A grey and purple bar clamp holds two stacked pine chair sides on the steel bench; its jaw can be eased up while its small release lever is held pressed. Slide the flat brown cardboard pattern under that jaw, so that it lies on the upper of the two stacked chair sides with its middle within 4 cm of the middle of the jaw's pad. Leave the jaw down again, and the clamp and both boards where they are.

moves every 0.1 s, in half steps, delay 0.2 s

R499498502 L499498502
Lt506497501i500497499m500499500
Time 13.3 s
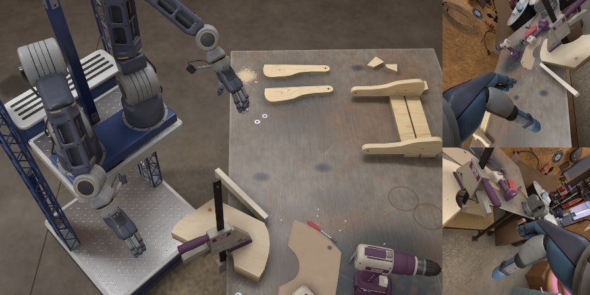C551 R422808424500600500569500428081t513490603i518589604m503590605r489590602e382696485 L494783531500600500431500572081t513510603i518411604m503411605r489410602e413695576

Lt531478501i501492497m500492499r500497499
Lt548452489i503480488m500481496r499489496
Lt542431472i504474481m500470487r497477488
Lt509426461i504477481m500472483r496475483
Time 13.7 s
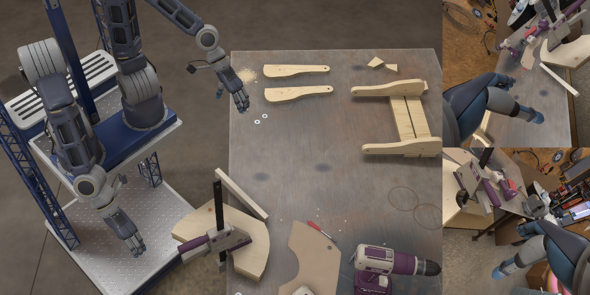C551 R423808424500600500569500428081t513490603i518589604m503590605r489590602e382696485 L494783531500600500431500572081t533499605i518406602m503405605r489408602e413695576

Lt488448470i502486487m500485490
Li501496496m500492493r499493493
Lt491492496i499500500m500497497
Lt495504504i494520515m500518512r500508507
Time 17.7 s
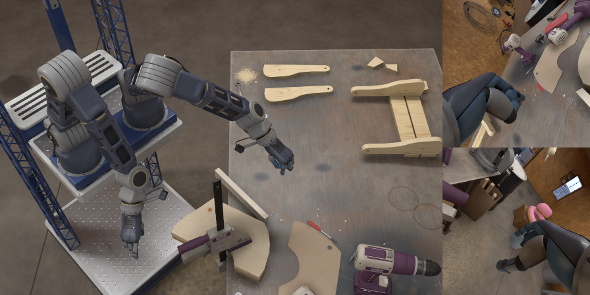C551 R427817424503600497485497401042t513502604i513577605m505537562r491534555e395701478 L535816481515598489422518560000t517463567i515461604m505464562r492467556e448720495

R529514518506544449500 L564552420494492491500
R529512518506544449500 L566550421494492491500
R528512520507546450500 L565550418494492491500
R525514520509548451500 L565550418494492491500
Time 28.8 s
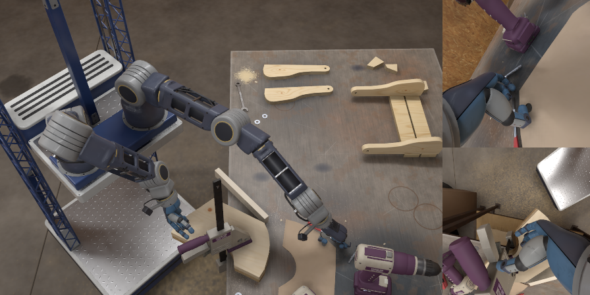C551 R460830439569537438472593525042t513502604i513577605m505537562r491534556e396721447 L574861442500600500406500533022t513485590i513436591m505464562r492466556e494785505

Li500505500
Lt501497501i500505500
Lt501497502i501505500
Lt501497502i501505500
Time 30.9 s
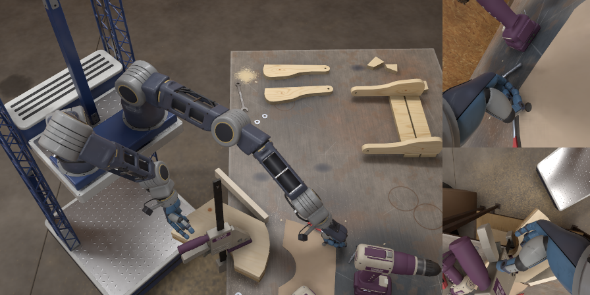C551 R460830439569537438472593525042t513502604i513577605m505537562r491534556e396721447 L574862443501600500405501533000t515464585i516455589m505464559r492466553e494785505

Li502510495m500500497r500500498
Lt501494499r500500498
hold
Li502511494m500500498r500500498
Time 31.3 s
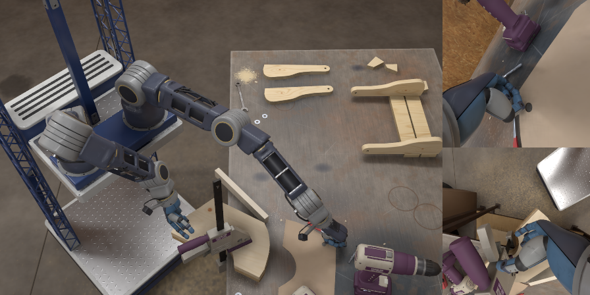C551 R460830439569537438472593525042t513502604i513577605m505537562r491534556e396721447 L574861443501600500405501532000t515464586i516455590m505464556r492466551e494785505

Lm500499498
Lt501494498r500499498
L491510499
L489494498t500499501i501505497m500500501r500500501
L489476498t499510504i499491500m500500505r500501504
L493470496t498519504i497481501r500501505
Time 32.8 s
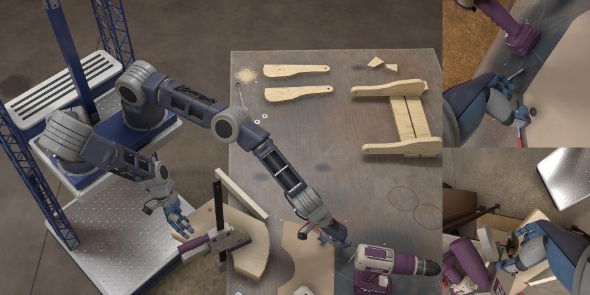C551 R460830439569537438472593525042t513502604i513577605m505537562r491534556e396721447 L573857441500600500406500533024t513486591i514435591m505463562r492466555e494781505

L490512501
L494514501
L498516503
L498514503
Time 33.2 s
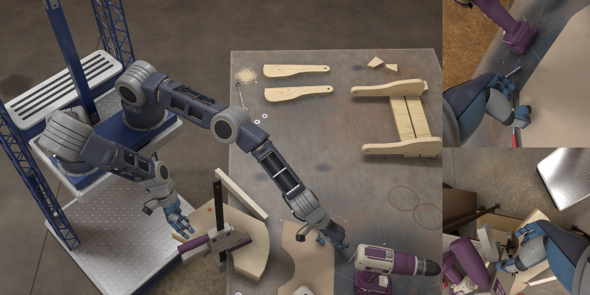C551 R460830439569537438472593525042t513502604i513577605m505537562r491534556e396721447 L572860441500600500405500531024t513486591i514435591m505463562r492466555e494781505

L498514503t501501500
hold
Lt501502501
hold
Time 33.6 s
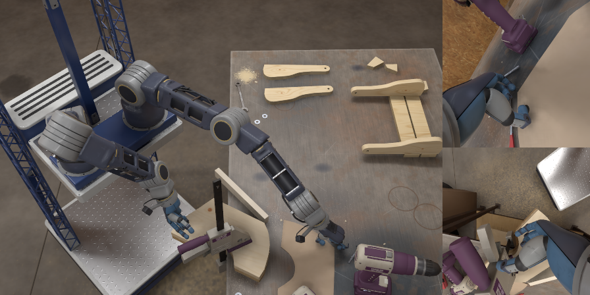C551 R460830439569537438472593525042t513502604i513577605m505537562r491534556e396721447 L572860441500600500405500531024t512485590i514435591m505463562r492466555e494783504

Lt501497501i500505500
hold
Lt501496501i500505500
Li501505500
Li501505500
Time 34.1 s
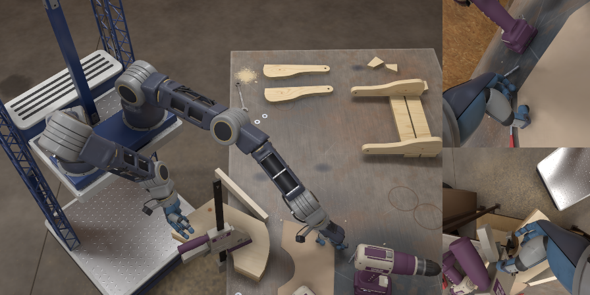C551 R460830439569537438472593525042t513502604i513577605m505537562r491534556e396721447 L572860441500600500405500531022t512485590i514438591m505463562r492466555e494783504

Lt501501501i500505500
Lt501502501i500505500
Lt501501501i500501500
Lt501496500i500503498m500500499
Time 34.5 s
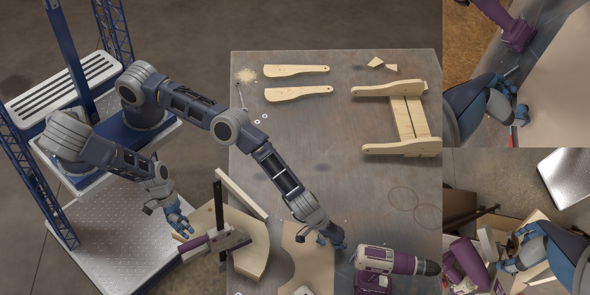C551 R460830439569537438472593525042t513502604i513577605m505537562r491534556e396721447 L572861441500600500405500531017t512483589i514444591m505463562r492466555e494783504

Lm500500498r500500498
Lt501497501i501504499m500500497
Lt501498501r500500498
L496510502500500500500i501504499
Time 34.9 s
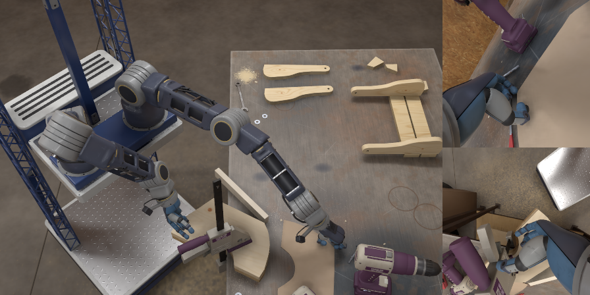C551 R460830439569537438472593525042t513502604i513577605m505537562r491534556e396721447 L572861441500600500405500531013t513480588i515445591m505463561r492466554e494783504

Lm500500499r500500499
L495510504
hold
hold
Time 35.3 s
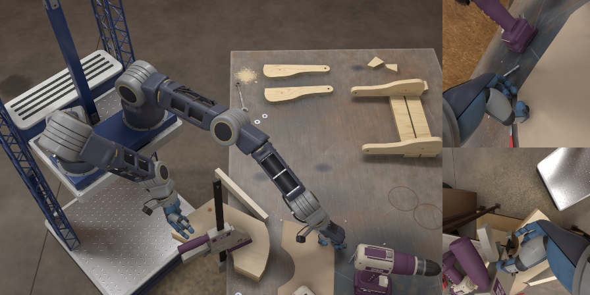C551 R460830439569537438472593525042t513502604i513577605m505537562r491534556e396721447 L572861441500600500405500531011t514478588i515446591m505463559r492466553e494783504

L496502502
L496498502
L496496502t500499501i500505499
L496494502
Lt501497500i501506498m500500499r500500499
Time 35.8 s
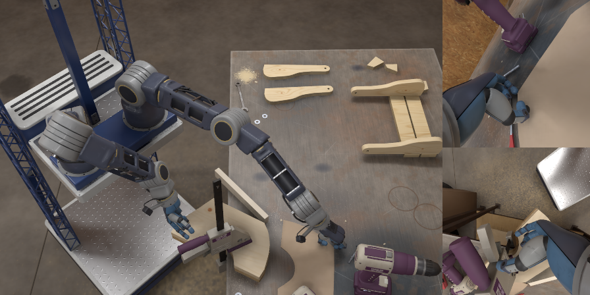C551 R460830439569537438472593525042t513502604i513577605m505537562r491534556e396721447 L572861441500600500405500531011t514478589i515447591m505463559r492466552e494783505

L497492501t501496500i501506498m500500498r500499498
Lt501495499i501506498m500500498
L499494502t501495499i501505499m500500498r500499498
Lt500497502i500502503m500500505r500501505
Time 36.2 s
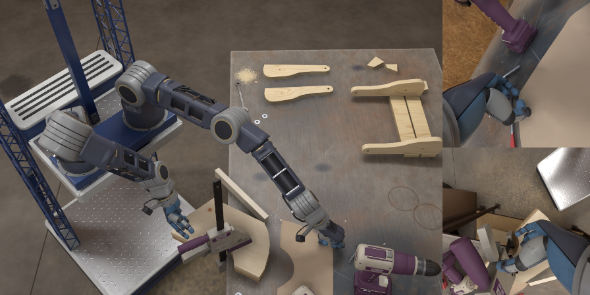C551 R460830439569537438472593525042t513502604i513577605m505537562r491534556e396721447 L572860441500600500405500531004t515475589i516453589m505463557r492465551e494782505

Lt500498502i500501503m500500506
Lt500497502i500502502
Lt499501500i499496500
L492494502t498514500i497481500
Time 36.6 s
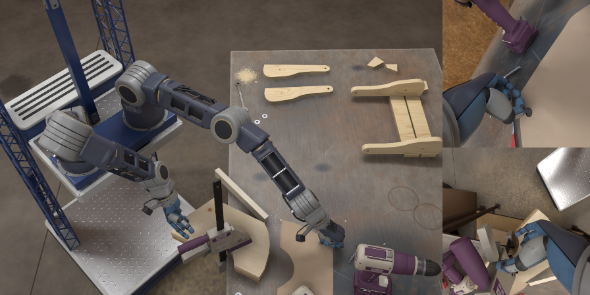C551 R460830439569537438472593525042t513502604i513577605m505537562r491534556e396721447 L572860441500600500405500531000t515471590i516456592m506464561r492466555e494781505

L485492505500498500500
L488492504500496500500t499511500i498485500
Lt500506500
hold
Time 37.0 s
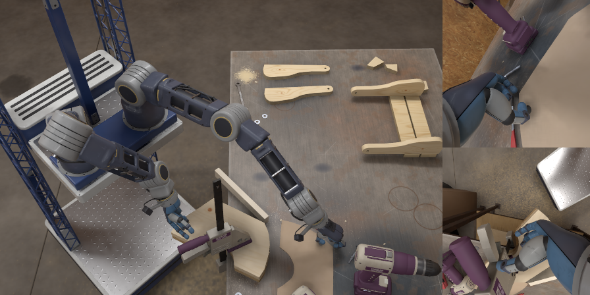C551 R460830439569537438472593525042t513502604i513577605m505537562r491534556e396721447 L570859442500600500405500530018t513482591i514440592m506463562r492466556e494779505

hold
hold
L496504502
L496510502
L496514502
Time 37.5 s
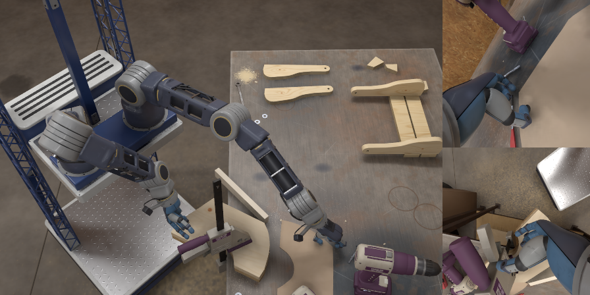C551 R460830439569537438472593525042t513502604i513577605m505537562r491534556e396721447 L570859442500600500404500529024t513486591i513435592m506463562r492466556e494778505

L498512503
L498510503
hold
hold
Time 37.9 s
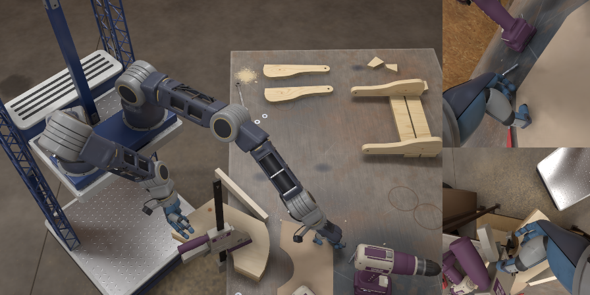C551 R460830439569537438472593525042t513502604i513577605m505537562r491534556e396721447 L570861442500600500404500529024t514486590i513435592m506463562r492466556e494779505

hold
Lt501496501i501505500
hold
Li500505500
Li500505500
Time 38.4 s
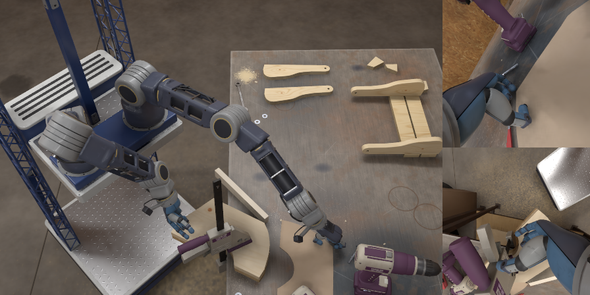C551 R460830439569537438472593525042t513502604i513577605m505537562r491534556e396721447 L570861442500600500404500529021t514484590i514438592m506463562r492466556e494780505

Lt500498500i501505500
Lt500497500i500501500
Lt499499500i500503499
Lt500497499i501504498m500500498r500500498
Lt500496499i501506498
Lm500500497r500500498
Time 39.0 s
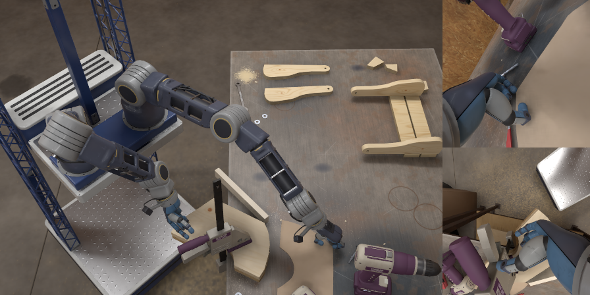C551 R460830439569537438472593525042t513502604i513577605m505537562r491534556e396721447 L570861442500600500404500529016t514481590i514442591m506463561r492466555e494780505

Lr500500498
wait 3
L496504502
L496500502
L496498502
L496496502
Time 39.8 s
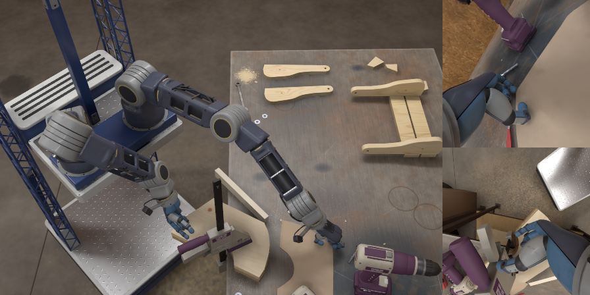C551 R460830439569537438472593525042t513502604i513577605m505537562r491534556e396721447 L570861442500600500404500529016t514481590i514442592m506463559r492466552e494779505

hold
L499496502
L499494502
Lt499495498i501508497m500500498r500499499
L499492502
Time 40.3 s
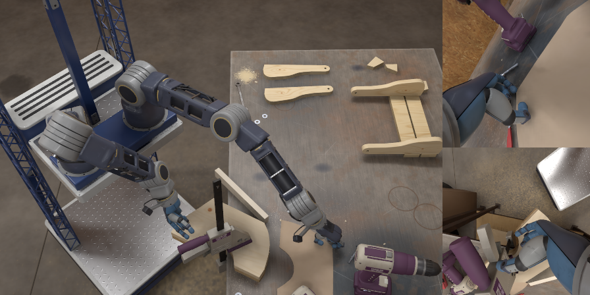C551 R460830439569537438472593525042t513502604i513577605m505537562r491534556e396721447 L570861442500600500404500529016t515481591i514442592m506463559r492466552e494779505

Lt500493497i502510496m500500498r500499498
L499492502
L499490502t500492497i502511496m500500499
L498488503
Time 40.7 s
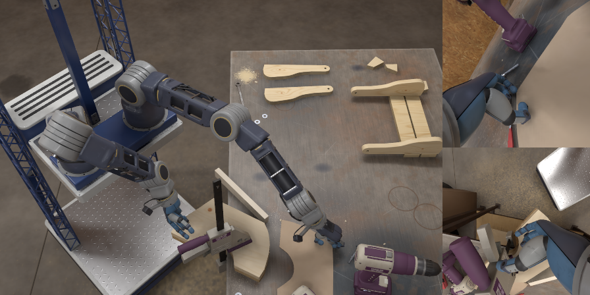C551 R460830439569537438472593525042t513502604i513577605m505537562r491534556e396721447 L570860442500600500404500529015t515481591i514442592m506463557r492465551e494778505

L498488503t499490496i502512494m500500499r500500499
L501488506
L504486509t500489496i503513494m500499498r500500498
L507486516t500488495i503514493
